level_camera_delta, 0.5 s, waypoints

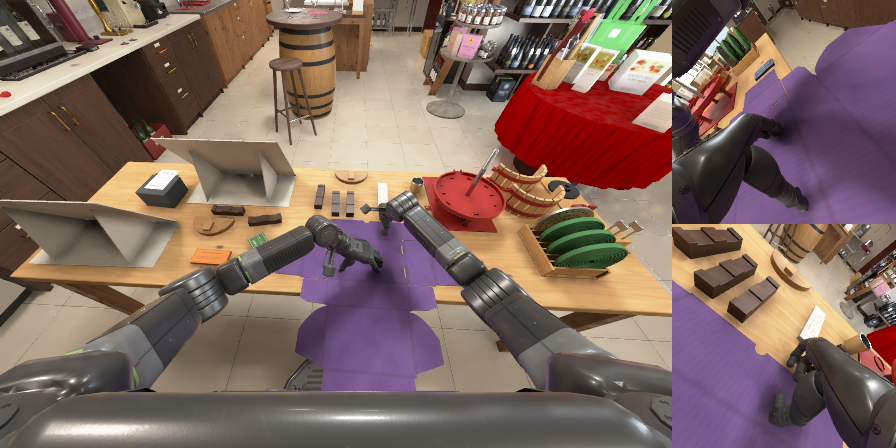R 174 667 519, 0 100 -8, -1 8 100, 26, tips 16 19 107, 16 75 108, 6 43 74, -9 40 66, -22 39 60. L 76 651 332, 4 100 1, -100 4 0, 96, tips 15 14 122, 21 -106 124, 4 -105 126, -13 -107 122, -28 -104 102. Base. Head 0 52. Camera 1465, 0 78 62, 100 0 0

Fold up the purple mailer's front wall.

R501502502500500500499t500500500i500500500m500500500r500500500l501500500 L497518498498500504493t500492503m497494501 B500500500
